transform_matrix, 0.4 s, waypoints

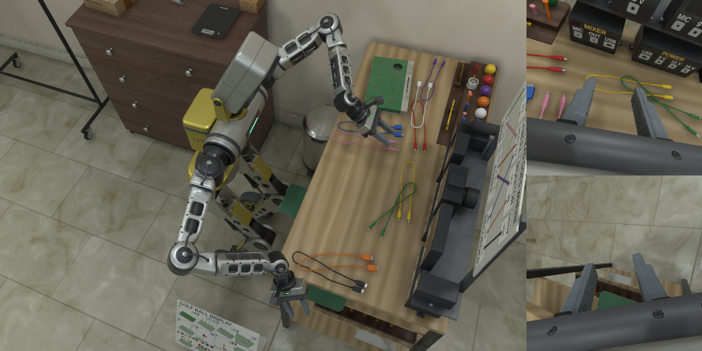R 443 -477 821, 47 -36 -81, -87 -34 -35, 45. L 552 169 1007, 80 -1 -60, 3 -100 6, 45. Base. Camera 582 -847 2292, -26 47 -84, 93 37 -7
right matrix: 0.143 -0.873 0.466 0.443 -0.868 -0.337 -0.364 -0.477 0.475 -0.352 -0.806 0.821; gripper: 0.045
left matrix: 0.594 0.035 0.803 0.552 0.070 -0.997 -0.009 0.169 0.801 0.062 -0.595 1.007; gripper: 0.045
base: 0.000 0.000 0.000

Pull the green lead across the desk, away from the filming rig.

right matrix: 0.468 -0.604 0.646 0.487 -0.632 -0.739 -0.233 -0.400 0.618 -0.299 -0.727 0.903
left matrix: 0.575 -0.018 0.818 0.557 -0.010 -1.000 -0.015 0.168 0.818 0.000 -0.575 1.004
